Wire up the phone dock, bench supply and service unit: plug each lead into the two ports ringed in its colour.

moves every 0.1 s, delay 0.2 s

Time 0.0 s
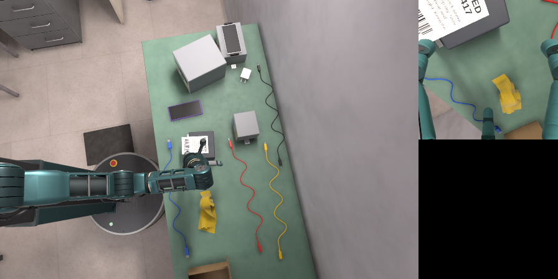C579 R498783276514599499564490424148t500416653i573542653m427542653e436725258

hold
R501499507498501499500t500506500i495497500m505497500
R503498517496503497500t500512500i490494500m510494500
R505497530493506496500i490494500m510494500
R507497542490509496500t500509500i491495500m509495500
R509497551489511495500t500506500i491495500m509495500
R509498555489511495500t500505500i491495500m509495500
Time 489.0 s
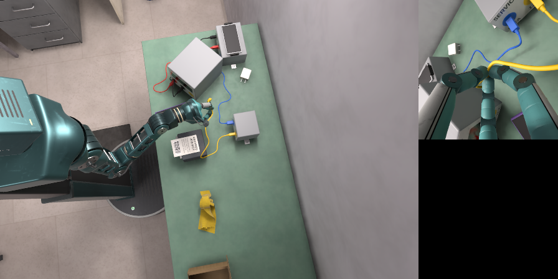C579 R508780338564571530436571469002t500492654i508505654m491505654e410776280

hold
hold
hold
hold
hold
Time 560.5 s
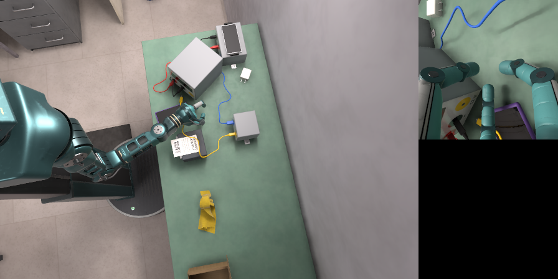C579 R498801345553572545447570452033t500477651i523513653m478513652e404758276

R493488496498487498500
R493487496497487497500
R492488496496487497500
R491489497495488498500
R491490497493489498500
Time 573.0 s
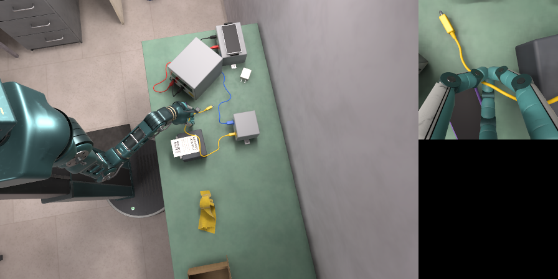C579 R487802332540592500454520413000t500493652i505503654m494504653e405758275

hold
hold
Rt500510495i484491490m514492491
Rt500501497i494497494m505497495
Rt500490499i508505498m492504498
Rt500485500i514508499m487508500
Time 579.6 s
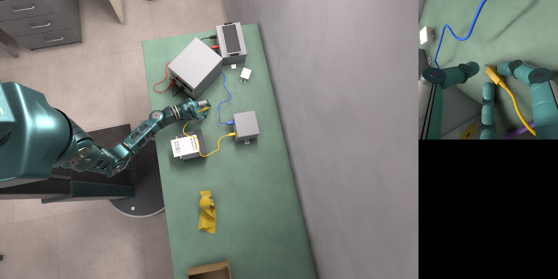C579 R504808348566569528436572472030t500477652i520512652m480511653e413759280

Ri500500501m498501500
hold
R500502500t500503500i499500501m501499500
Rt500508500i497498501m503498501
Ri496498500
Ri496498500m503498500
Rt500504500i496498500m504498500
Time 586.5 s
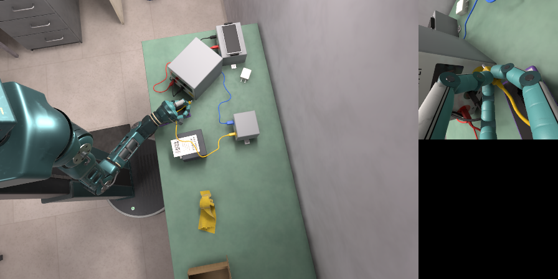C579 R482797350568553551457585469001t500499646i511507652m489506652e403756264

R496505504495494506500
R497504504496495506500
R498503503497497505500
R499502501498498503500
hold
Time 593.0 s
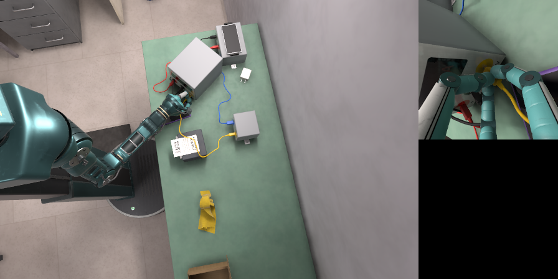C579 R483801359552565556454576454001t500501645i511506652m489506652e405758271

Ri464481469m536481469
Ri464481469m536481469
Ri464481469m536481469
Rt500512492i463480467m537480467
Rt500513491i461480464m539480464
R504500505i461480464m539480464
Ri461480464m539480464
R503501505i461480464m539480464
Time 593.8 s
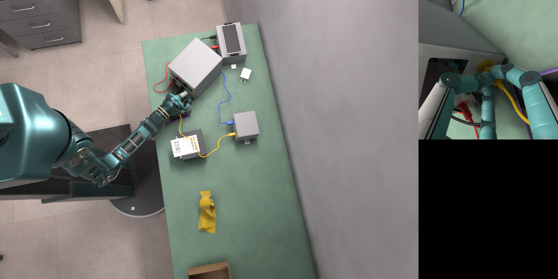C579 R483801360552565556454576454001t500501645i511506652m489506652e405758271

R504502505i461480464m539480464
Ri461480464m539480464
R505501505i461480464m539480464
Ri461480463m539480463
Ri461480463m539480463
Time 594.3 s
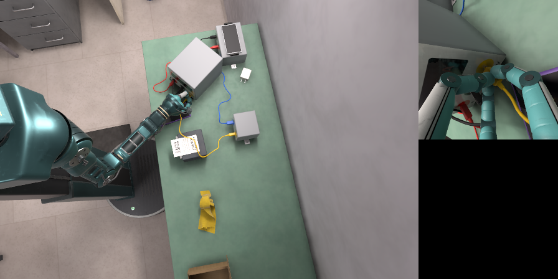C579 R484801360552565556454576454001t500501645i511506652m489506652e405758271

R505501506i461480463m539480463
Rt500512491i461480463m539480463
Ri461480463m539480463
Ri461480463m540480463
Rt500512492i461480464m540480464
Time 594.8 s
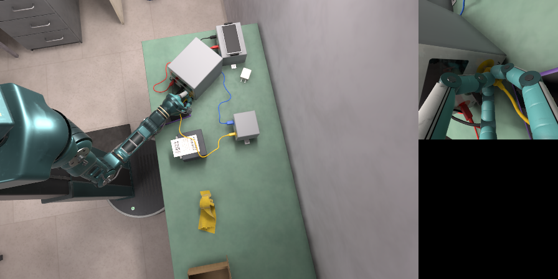C579 R484801360552565556454576454001t500502645i511506652m489506652e405758271

Ri460480463m540480463
Ri460480463m540480463
R505500506i460480463m540480463
Ri460480463m540480463
R504501506i460480463m540480463
R505502506t500511492i460481463m540480463
Ri460481463m540481463
Ri460481463m540481463
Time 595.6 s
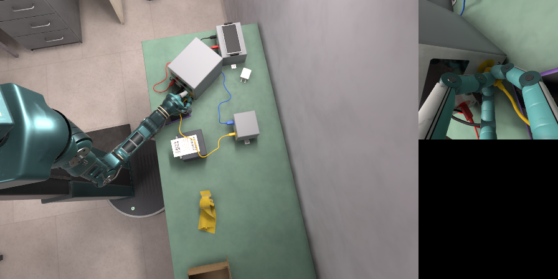C579 R484800360552565556454576454001t500502645i511506652m489506652e405758271

R506501506i460481463m540481463
Ri460481463m540481463
R506501507i460481463m540481463
Ri460481463m540481463
Rt500514489i463478466m537478466
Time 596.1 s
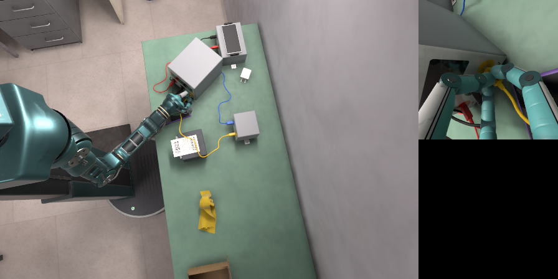C579 R484800360552565556454576454001t500502645i511506652m489506652e405758272

hold
hold
hold
R504500505
hold
R503500505
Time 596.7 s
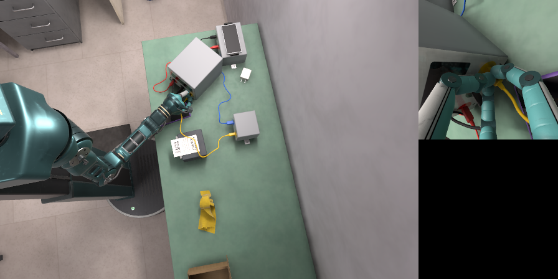C579 R484801361552565556454576454001t500502644i511506652m489506652e406758272

R503501505
R504501505
hold
R505500505
hold
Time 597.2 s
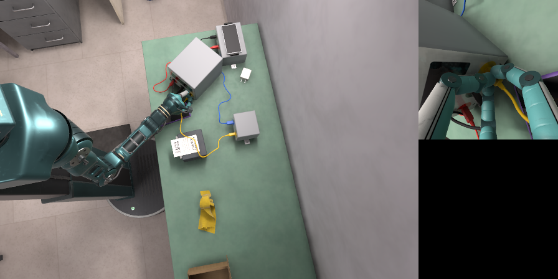C579 R484801361552565556454576454001t500502644i511506652m489506652e406758272

hold
hold
R502500503
R500500501
R499500499
R498500498
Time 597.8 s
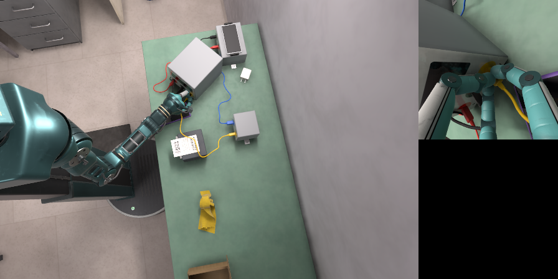C579 R484801361552565556454576454001t500502644i511506652m489506652e406758272

R498500498
R498500498
hold
Ri462478465m538478465
Rt500510493i469483476m531483476
Rt500503498i488493494m512493494
Rt500499500i501500500m499500500
hold
Rt500497500i501501499m499501499
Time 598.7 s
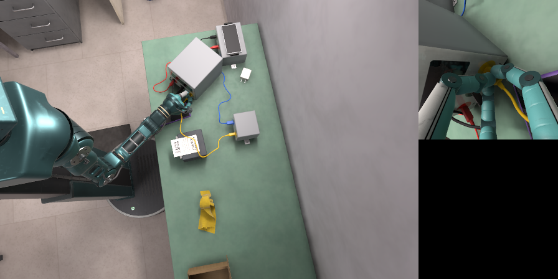C579 R484800360552564556454577455002t500502644i511507652m489506652e405758271

Rt500497500i501501499m499501499
R499501499t500492502i503502499m496502499
Rt500488506i504502500m496503500
Rt500486506
Rt500489505i501501500m499501500
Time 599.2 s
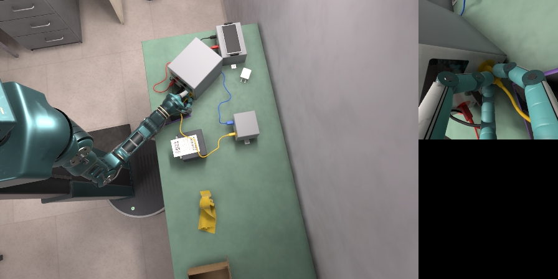C579 R484801360552564556454576455006t500498645i514508652m486508652e405758271

Rt500492503
hold
Rt500497501
Rt500497501
Rt500496501
R500498500t500496502m500500501
R499497499t500495502
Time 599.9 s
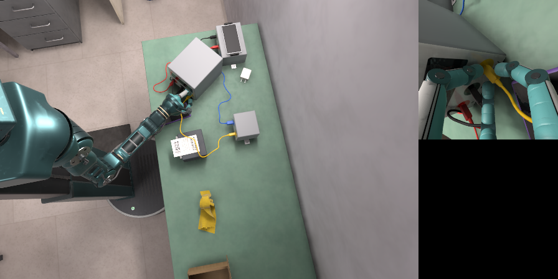C579 R484801360552565556454576455020t500483651i517510652m483510652e405758271

R498497498
R498497497500499500500
R498496497497498498500t500497501
R497495497494497496500t500501500
R495494497491496495500
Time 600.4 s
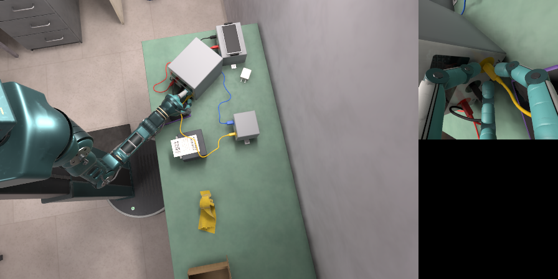C579 R483799359552565556455576454023t500479653i517510652m483510653e404758270

R494493496490495494500t500502499
R493493496489494494500
R493493496489494494500
R494493496489494494500
R494493496489493494500
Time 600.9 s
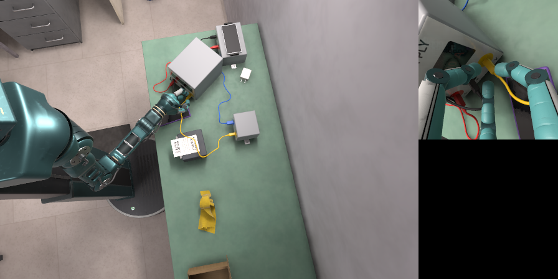C579 R480796357554569549467570437022t500480652i517510652m483510653e402757267

R493493497490492494500
R493493497490492495500
R493493497489493495500
R493493496489493495500
R492493496490492495500
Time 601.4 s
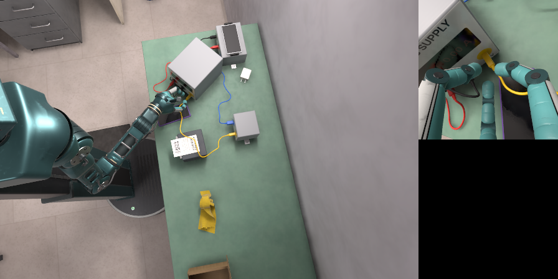C579 R477792354555572542483559421022t500480652i517510652m483510653e401756265

R492494496490492495500
R491495496490492495500
R490496495490492496500
R489497495489492496500
R488497494489492496500
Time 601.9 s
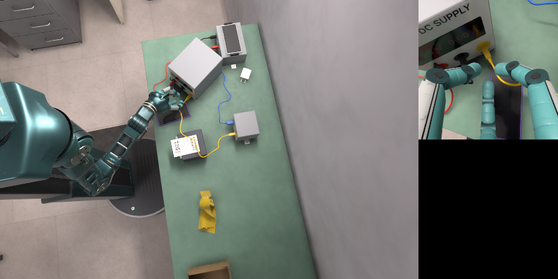C579 R472789352557575535500543410022t500480652i517510652m483510653e400756263

R488499493489492496500
R487500493490492496500
R486501493490492495500
R486502492489492495500
R485503491489492496500
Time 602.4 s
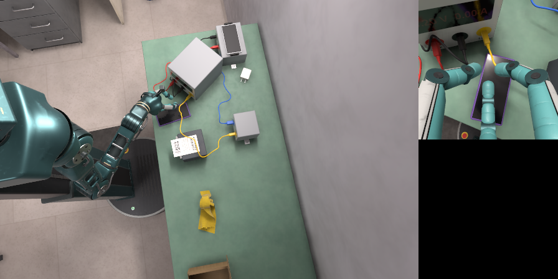C579 R465788348557577529516523404022t500480652i517510652m483510653e400755260

R484504490489492496500
R484505490490491495500
R484506490490491495500
R484507490491491495500
R484508491491491496500
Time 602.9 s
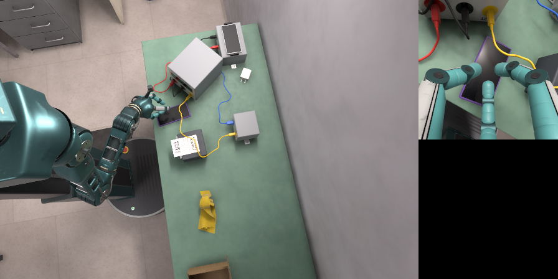C579 R457791343560576523533502406022t500480652i517510652m483510653e402753254

R484509491491490496500
R484509492491489497500
R485510493491489498500
R486511494491490498500
R487513494491490498500
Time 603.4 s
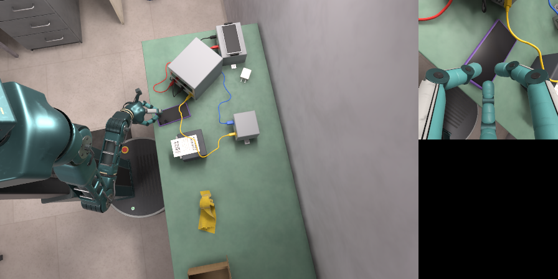C579 R448795339562576521549484415022t500480652i517510652m483510653e407751247

R489514495491490498500
R492512497493492498500
R494509498495495498500
R497505499497497499500
hold
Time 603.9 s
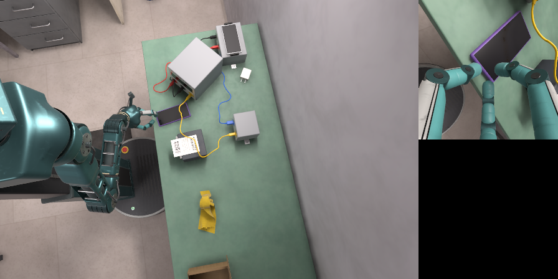C579 R443802336561576520562469427022t500480652i517510652m483510653e411751246

hold
hold
R500507500
R500515500
R500516500500501500500
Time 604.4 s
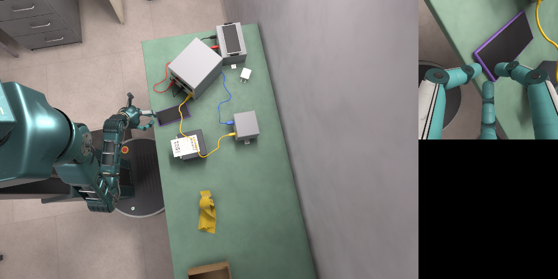C579 R442803336561576520563468429022t500480652i517510652m483510653e412751246

R500512500
R502507501
R506502502500500501500
R510501503
R514501505
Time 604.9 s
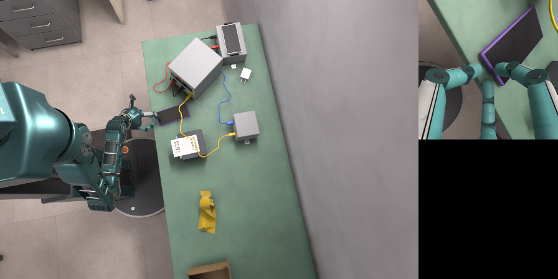C579 R443809337562576519562468428021t500481652i517510652m483510653e412751247

R516501505t500499501
R516501505
R516501505
R515501505
R510501504
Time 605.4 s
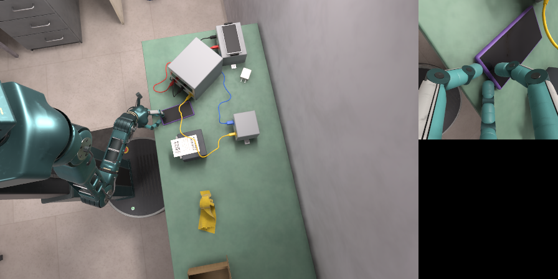C579 R450809339561577519562468428021t500482652i517510652m484509653e405753252

Rt500498501
Rm499501500
Rt500497502
R500499500t500494502i502501501m497502500
R496494499t500487501i507504500m493504500
R492488498500499499500t500480500i512507500m488507500
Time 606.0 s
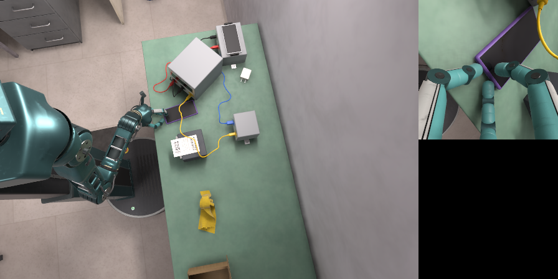C579 R453809340561577519562468428021t500482652i517510652m483510653e404754255

R490485500500495499500t500482499i515509500m485508500
R490486503501491498500t500486499i516509500m485509500
R491488506502489498500
R492490508501488498500t500497500
R493490508501487498500
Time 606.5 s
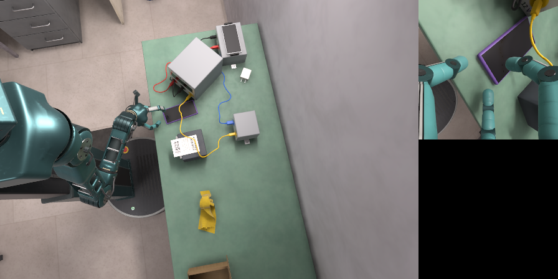C579 R449802340561575525568467434063t500458653i534519653m467519653e405753252

R493490508502487498500
R493491507502487498500
R493491507501487498500
R493490508501488498500
R493490508502488498500
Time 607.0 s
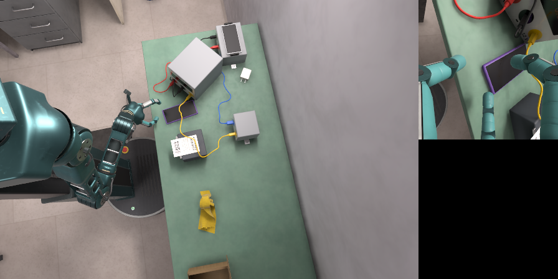C579 R445797345556572541580466451070t500457653i538522652m463522653e403752251

R493491508502488498500
R493492507501488498500
R495492506501490498500
R496494504501493499500
hold
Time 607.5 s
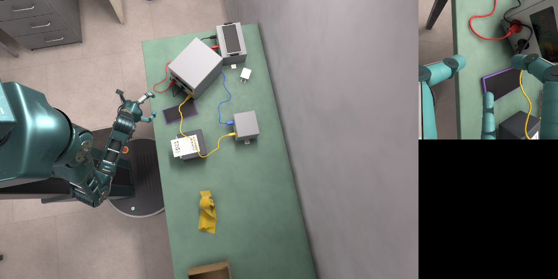C579 R441792350548569555588464469070t500457653i538522652m463522653e401753253

R500500501500499500500
hold
R500500500
hold
hold
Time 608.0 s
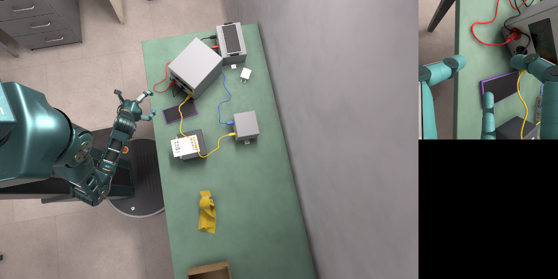C579 R440791351546568557589463473070t500457653i538522652m463522653e401753254

hold
hold
hold
hold
hold
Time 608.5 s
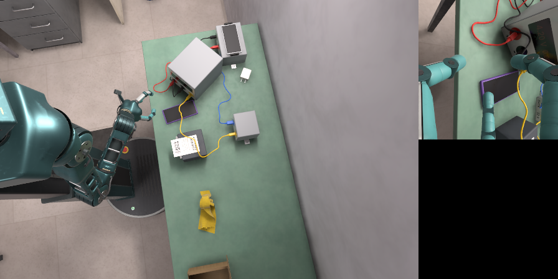C579 R440791350546568557589463473070t500457653i538522652m463522653e401753254

hold
